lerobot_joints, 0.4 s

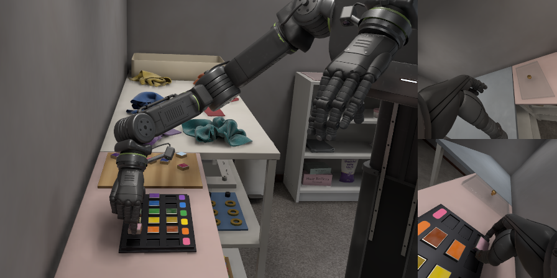R joints 24 43 -31 79 73 -55 -44, 526 -276 42, -1 0 -100, 65 76 -1, 13, tips 14 20 105, 14 54 106, 6 38 53, -8 36 47, -18 34 43. L joints 133 40 -126 129 73 -63 91, 465 122 360, 0 0 -100, -100 0 0, 81, tips 13 10 103, 18 -89 104, 3 -90 105, -11 -90 102, -24 -88 86. Torso joints 798. Base. Camera 967 425 519, -64 -70 -32, -75 66 5
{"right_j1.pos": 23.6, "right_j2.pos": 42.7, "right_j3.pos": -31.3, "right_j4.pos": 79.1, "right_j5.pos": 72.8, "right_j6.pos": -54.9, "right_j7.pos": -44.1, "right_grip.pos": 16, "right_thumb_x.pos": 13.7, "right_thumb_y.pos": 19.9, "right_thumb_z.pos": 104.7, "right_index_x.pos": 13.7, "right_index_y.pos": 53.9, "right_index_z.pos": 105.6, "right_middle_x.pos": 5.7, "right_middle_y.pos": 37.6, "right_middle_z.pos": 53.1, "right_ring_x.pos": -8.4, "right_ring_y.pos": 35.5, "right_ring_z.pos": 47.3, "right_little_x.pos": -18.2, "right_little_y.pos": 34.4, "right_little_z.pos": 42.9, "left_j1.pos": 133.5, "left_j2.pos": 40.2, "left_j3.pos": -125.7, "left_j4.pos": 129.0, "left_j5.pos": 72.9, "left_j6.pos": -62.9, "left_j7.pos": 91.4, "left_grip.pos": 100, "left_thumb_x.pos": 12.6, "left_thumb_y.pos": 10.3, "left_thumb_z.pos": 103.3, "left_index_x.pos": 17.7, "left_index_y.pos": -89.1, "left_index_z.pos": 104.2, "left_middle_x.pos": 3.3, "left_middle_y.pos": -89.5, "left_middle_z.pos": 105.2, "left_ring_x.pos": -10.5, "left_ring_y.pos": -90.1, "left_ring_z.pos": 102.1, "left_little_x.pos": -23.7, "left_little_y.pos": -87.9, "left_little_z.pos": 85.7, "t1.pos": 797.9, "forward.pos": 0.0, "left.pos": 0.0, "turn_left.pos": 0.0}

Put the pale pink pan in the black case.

{"right_j1.pos": 27.2, "right_j2.pos": 38.7, "right_j3.pos": -33.0, "right_j4.pos": 72.1, "right_j5.pos": 75.2, "right_j6.pos": -56.5, "right_j7.pos": -53.2, "right_grip.pos": 0, "right_thumb_x.pos": 14.7, "right_thumb_y.pos": 30.0, "right_thumb_z.pos": 102.6, "right_index_x.pos": 14.7, "right_index_y.pos": 44.4, "right_index_z.pos": 102.8, "right_middle_x.pos": 5.8, "right_middle_y.pos": 37.6, "right_middle_z.pos": 53.1, "right_ring_x.pos": -8.4, "right_ring_y.pos": 35.6, "right_ring_z.pos": 47.0, "right_little_x.pos": -17.9, "right_little_y.pos": 34.4, "right_little_z.pos": 43.0, "left_j1.pos": 133.5, "left_j2.pos": 40.3, "left_j3.pos": -125.7, "left_j4.pos": 129.1, "left_j5.pos": 73.0, "left_j6.pos": -62.8, "left_j7.pos": 91.4, "left_grip.pos": 100, "left_thumb_x.pos": 12.6, "left_thumb_y.pos": 10.3, "left_thumb_z.pos": 103.3, "left_index_x.pos": 17.7, "left_index_y.pos": -89.1, "left_index_z.pos": 104.2, "left_middle_x.pos": 3.3, "left_middle_y.pos": -89.5, "left_middle_z.pos": 105.2, "left_ring_x.pos": -10.5, "left_ring_y.pos": -90.1, "left_ring_z.pos": 102.1, "left_little_x.pos": -23.6, "left_little_y.pos": -87.9, "left_little_z.pos": 85.7, "t1.pos": 797.9, "forward.pos": -0.1, "left.pos": 0.1, "turn_left.pos": 0.0}
